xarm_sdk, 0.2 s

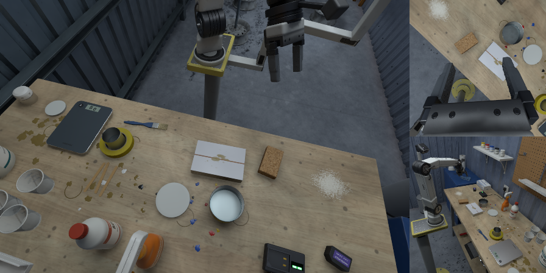R 441 248 380, 45 38 -81, 77 -62 14, 68. Camera 808 158 663, -49 -11 -87, -26 96 2
arm.set_servo_cartesian([441.1, 248.1, 379.6, 170.0, -35.0, 57.0])
arm.set_gripper_position(850)

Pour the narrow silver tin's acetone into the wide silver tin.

arm.set_servo_cartesian([476.7, 208.4, 362.8, 170.8, -34.2, 49.5])
